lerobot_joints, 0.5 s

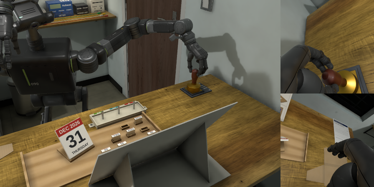R joints 157 13 -81 84 -78 103 -106, 435 20 1144, 0 0 -100, 100 0 0, 96, tips 15 -12 123, 21 106 124, 4 106 125, -13 107 122, -28 104 102. L joints 81 133 -62 84 110 -64 -6, 198 745 933, 0 0 -100, -79 -61 0, 31, tips 18 -24 124, 25 -71 126, 6 -70 125, -10 -43 56, -22 -42 51. Torso joints 111. Base. Camera 1246 350 1475, -85 10 -52, 12 99 0
{"right_j1.pos": 157.0, "right_j2.pos": 12.6, "right_j3.pos": -81.1, "right_j4.pos": 84.0, "right_j5.pos": -77.6, "right_j6.pos": 102.9, "right_j7.pos": -106.1, "right_grip.pos": 100, "right_thumb_x.pos": 15.0, "right_thumb_y.pos": -12.0, "right_thumb_z.pos": 123.1, "right_index_x.pos": 21.1, "right_index_y.pos": 105.6, "right_index_z.pos": 124.2, "right_middle_x.pos": 4.0, "right_middle_y.pos": 106.3, "right_middle_z.pos": 125.3, "right_ring_x.pos": -12.5, "right_ring_y.pos": 106.7, "right_ring_z.pos": 121.6, "right_little_x.pos": -28.1, "right_little_y.pos": 104.4, "right_little_z.pos": 102.2, "left_j1.pos": 81.4, "left_j2.pos": 133.3, "left_j3.pos": -61.6, "left_j4.pos": 84.5, "left_j5.pos": 109.7, "left_j6.pos": -63.7, "left_j7.pos": -6.1, "left_grip.pos": 32, "left_thumb_x.pos": 18.2, "left_thumb_y.pos": -24.4, "left_thumb_z.pos": 124.3, "left_index_x.pos": 25.4, "left_index_y.pos": -70.7, "left_index_z.pos": 125.7, "left_middle_x.pos": 6.0, "left_middle_y.pos": -70.4, "left_middle_z.pos": 125.4, "left_ring_x.pos": -10.1, "left_ring_y.pos": -42.5, "left_ring_z.pos": 56.1, "left_little_x.pos": -21.9, "left_little_y.pos": -42.3, "left_little_z.pos": 51.1, "t1.pos": 111.1, "forward.pos": 0.0, "left.pos": 0.0, "turn_left.pos": 0.0}

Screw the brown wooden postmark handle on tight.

{"right_j1.pos": 157.1, "right_j2.pos": 12.6, "right_j3.pos": -81.1, "right_j4.pos": 84.0, "right_j5.pos": -77.6, "right_j6.pos": 102.9, "right_j7.pos": -106.1, "right_grip.pos": 100, "right_thumb_x.pos": 14.9, "right_thumb_y.pos": -12.0, "right_thumb_z.pos": 123.1, "right_index_x.pos": 21.1, "right_index_y.pos": 105.6, "right_index_z.pos": 124.2, "right_middle_x.pos": 3.9, "right_middle_y.pos": 106.3, "right_middle_z.pos": 125.3, "right_ring_x.pos": -12.6, "right_ring_y.pos": 106.7, "right_ring_z.pos": 121.6, "right_little_x.pos": -28.2, "right_little_y.pos": 104.3, "right_little_z.pos": 102.2, "left_j1.pos": 77.1, "left_j2.pos": 135.0, "left_j3.pos": -52.2, "left_j4.pos": 82.4, "left_j5.pos": 112.1, "left_j6.pos": -70.7, "left_j7.pos": -5.5, "left_grip.pos": 76, "left_thumb_x.pos": 15.0, "left_thumb_y.pos": -3.1, "left_thumb_z.pos": 124.4, "left_index_x.pos": 23.7, "left_index_y.pos": -91.5, "left_index_z.pos": 125.8, "left_middle_x.pos": 6.1, "left_middle_y.pos": -91.6, "left_middle_z.pos": 125.5, "left_ring_x.pos": -9.9, "left_ring_y.pos": -40.0, "left_ring_z.pos": 65.0, "left_little_x.pos": -21.6, "left_little_y.pos": -39.8, "left_little_z.pos": 56.9, "t1.pos": 111.1, "forward.pos": 0.1, "left.pos": 0.0, "turn_left.pos": 0.0}
